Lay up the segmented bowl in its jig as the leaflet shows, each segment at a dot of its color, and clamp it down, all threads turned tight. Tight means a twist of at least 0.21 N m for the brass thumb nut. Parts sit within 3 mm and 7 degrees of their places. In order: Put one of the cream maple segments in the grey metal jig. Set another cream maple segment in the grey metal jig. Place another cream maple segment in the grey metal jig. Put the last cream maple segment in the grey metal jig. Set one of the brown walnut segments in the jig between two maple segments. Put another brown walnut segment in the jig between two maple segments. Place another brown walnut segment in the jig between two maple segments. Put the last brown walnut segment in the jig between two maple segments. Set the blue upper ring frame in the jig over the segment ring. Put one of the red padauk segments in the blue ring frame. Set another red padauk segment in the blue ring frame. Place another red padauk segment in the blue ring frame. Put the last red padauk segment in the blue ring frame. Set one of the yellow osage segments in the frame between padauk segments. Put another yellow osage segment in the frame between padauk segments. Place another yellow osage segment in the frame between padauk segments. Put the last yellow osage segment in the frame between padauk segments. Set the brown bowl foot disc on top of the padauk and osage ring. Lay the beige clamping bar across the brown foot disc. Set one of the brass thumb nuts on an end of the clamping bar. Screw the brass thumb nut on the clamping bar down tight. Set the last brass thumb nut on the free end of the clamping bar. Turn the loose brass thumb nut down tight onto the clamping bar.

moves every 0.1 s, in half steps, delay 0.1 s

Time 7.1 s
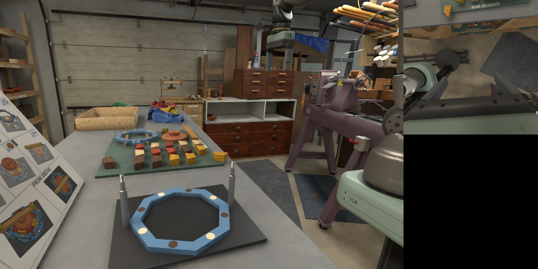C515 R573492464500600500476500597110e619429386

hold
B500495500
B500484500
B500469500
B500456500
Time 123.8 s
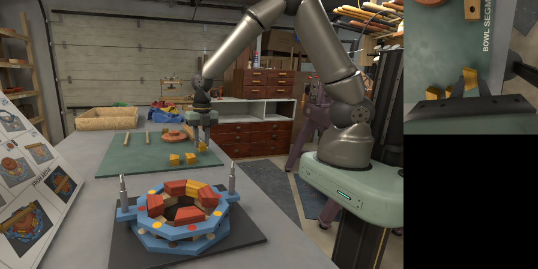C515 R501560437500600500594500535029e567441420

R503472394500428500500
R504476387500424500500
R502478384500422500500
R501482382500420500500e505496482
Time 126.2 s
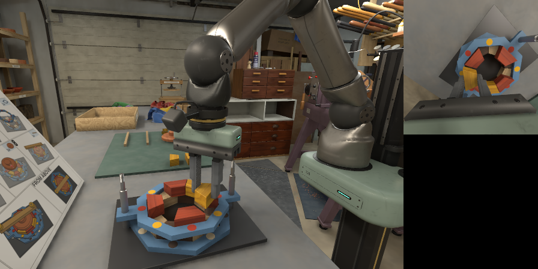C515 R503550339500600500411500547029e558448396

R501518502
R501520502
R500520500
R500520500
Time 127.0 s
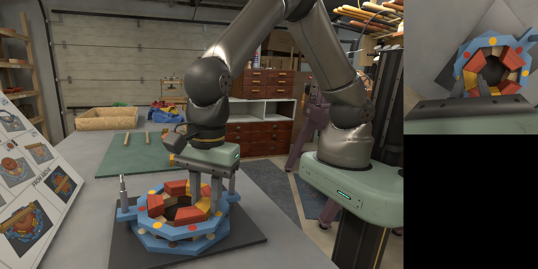C515 R502558339500600501411500547029e555451394

hold
hold
R500502500500500500513
hold
hold
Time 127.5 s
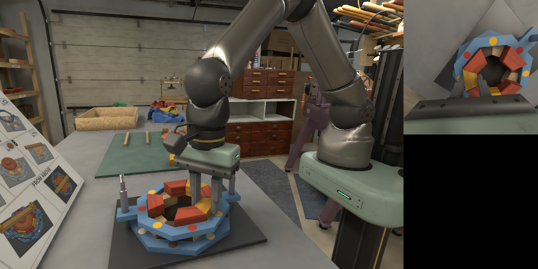C515 R503559339500600501411500547029e555451394

hold
R500490500e499498507
R500474500
R497462517500496500500
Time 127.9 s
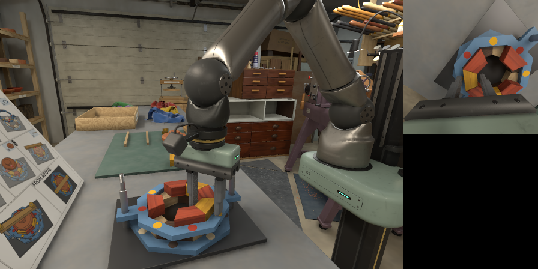C515 R503558339500600501411500546042e555451395

R495460540500488500500
R490468576500480500500
R486478604500472500500
R484488619500468500500
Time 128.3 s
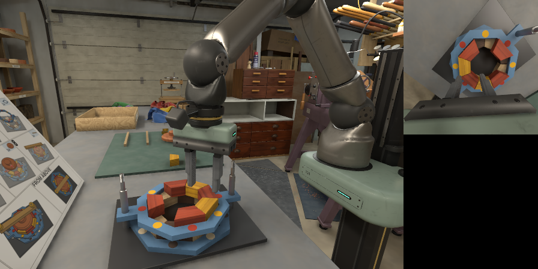C515 R502551346500600501409500541042e559446402

R482494624500468500500
R482500624499468498500
R483504626499466498500
R483506623500466500500
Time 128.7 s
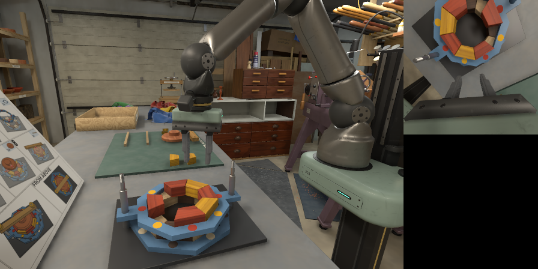C515 R497549376500600500401500515042e564443416

R483508623501468502500
R483512621500468500500e505508562
R484518614502468499500e499514563
R488520595502474499500e496514548
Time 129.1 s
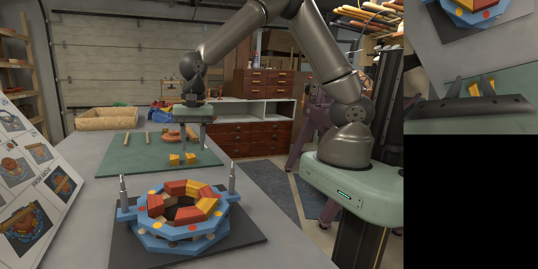C515 R494550403500600500401500490042e566443429

R492524562500484500500
R494520534500492500500
hold
hold
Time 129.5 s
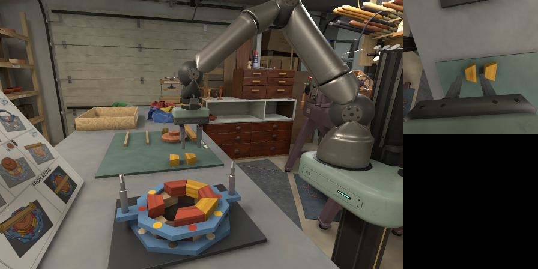C515 R492555418500600500403500476042e565446437

hold
R500500500
R500506500
R500516500
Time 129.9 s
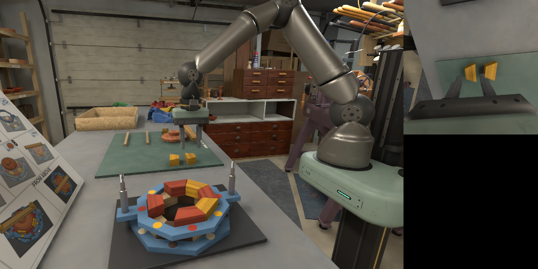C515 R492555419500600500403500476042e564446437

R500528500
R501534502
R501532502
R501526502
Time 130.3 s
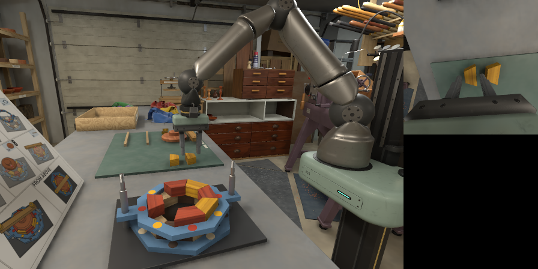C515 R492562419500600500403500476042e562448438

R500518500
R501510497
hold
R500500500
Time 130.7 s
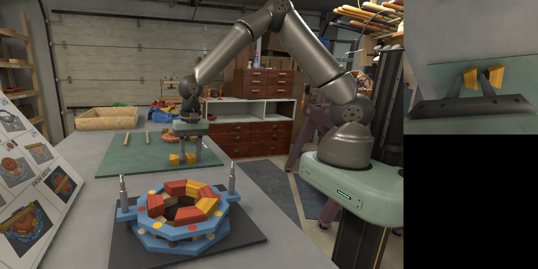C515 R492565419500600500403500476042e560450438

R498500501500498500476
hold
R500500500
hold
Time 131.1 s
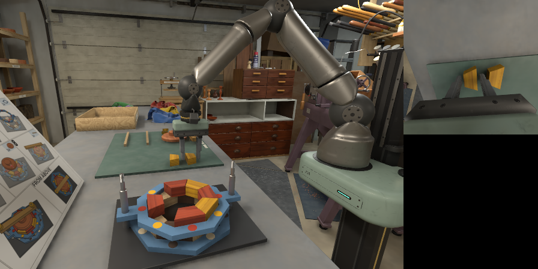C515 R492565419500600500403500475042e560450438

hold
hold
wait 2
R501482497500502500500
R498464492500504500500
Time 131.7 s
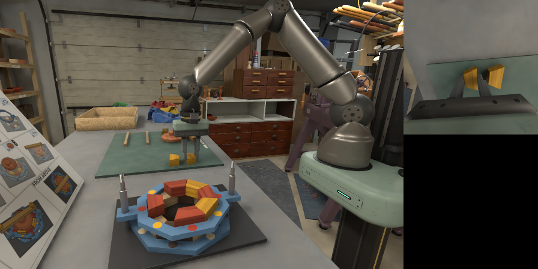C515 R492565419500600500403500475029e560450438

R494456463500512500500
R487458431500520500500
R482462402500530500500
R477466387500536500500
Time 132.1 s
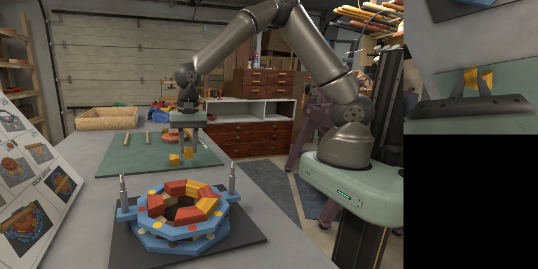C515 R490555408500600500401500487029e562447433

R475470379500538500500
R477474378500538500500
R476478376500538500500
R476484376500538500500
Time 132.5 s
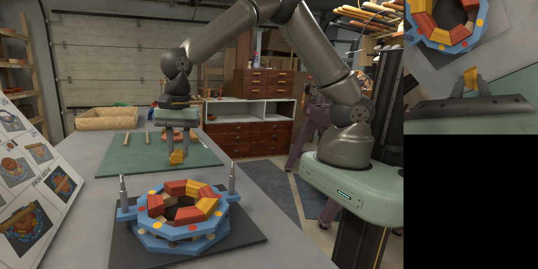C515 R485549381500600500401500516029e557448419

R478492380501538502500
R479500390501536502500
R484512419498526501500
R491520453498514501500e480524476
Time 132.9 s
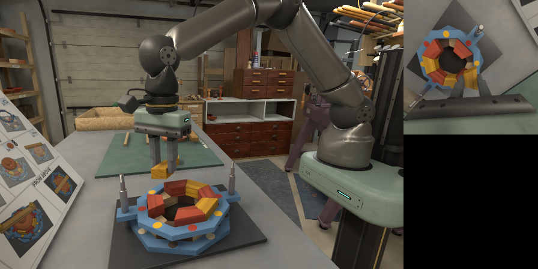C515 R480548355500600501409500542029e550454403

R498512481498506501500
R499504494500502500500
hold
hold
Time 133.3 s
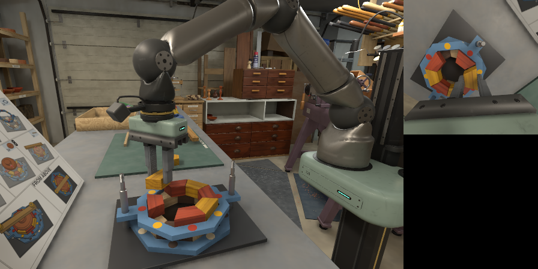C515 R479550351500600500411500547029e547457400

hold
hold
R501506502
R501512502
R501516502
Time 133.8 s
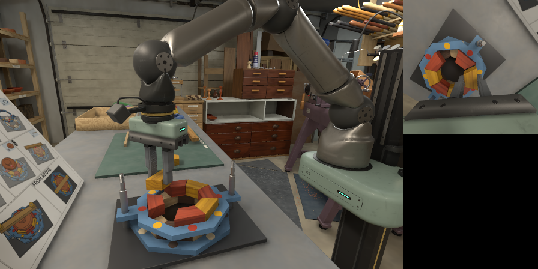C515 R479551352500600500411500546029e547457400

R500518500
R500518500
R500520500
R500520500501500502500
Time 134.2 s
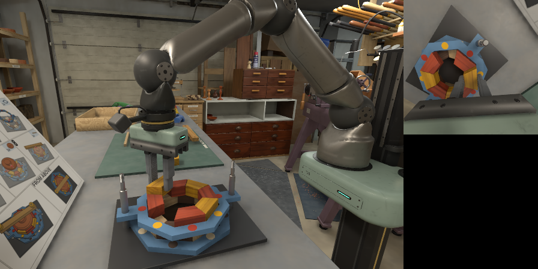C515 R479555352500600500411500546029e546459400

R500520500
R500514500
R500510500
hold
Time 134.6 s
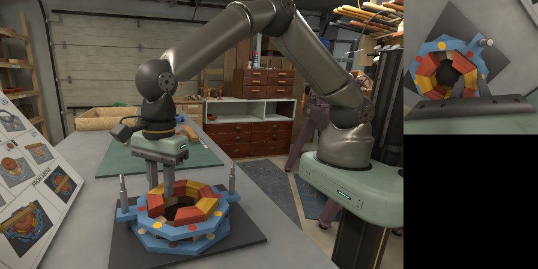C515 R479559352499600501411499546029e545460399

hold
R500502500500500500513
hold
hold
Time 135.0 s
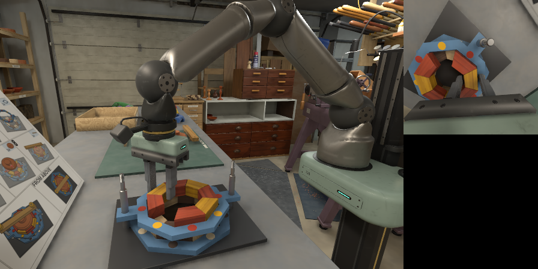C515 R479559352499600501411499546042e545460399

hold
R500496500
R500482500
R500468504500498500500
R500460527500492500500
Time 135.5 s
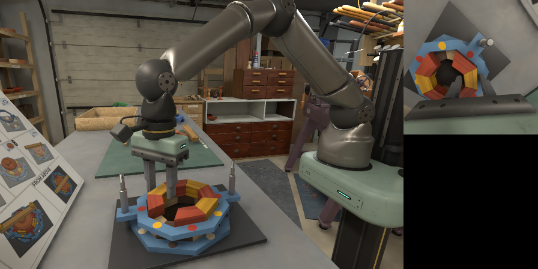C515 R479557352499600501411499546042e546459399

R500462555499484498500
R499472587499476498500
R497482610500470500500
R496492622500466500500
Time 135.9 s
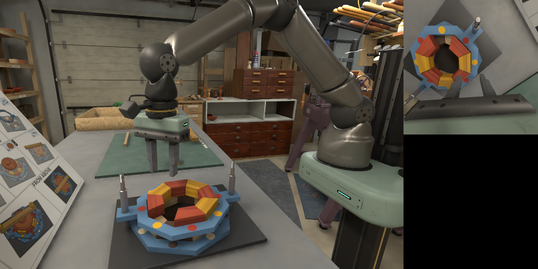C515 R479550360500600500408499538042e550454407

R498500621500464500500
R499506623502464499500
R498510621500466500500e511500570
R497514614499468498500
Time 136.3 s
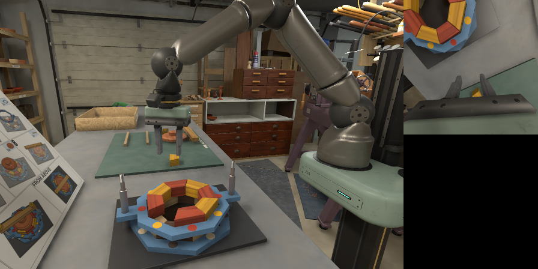C515 R479549387499600500401499513042e554451421

R499520605499470498500
R500524573500478500500
R499524545500488500500
R498514519
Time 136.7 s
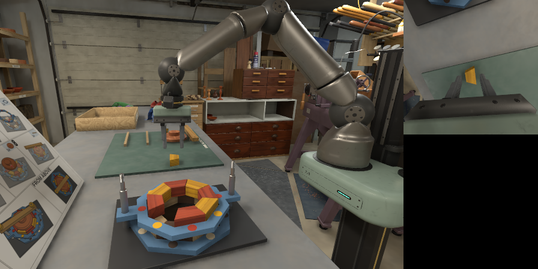C515 R478553412500600500401500488042e555452434

hold
R502500499
hold
R500502500
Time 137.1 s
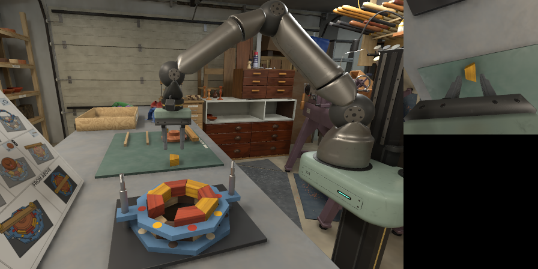C515 R478555415500600500401500486042e555453436

R500512500
R500522500
R501530502
R501534502
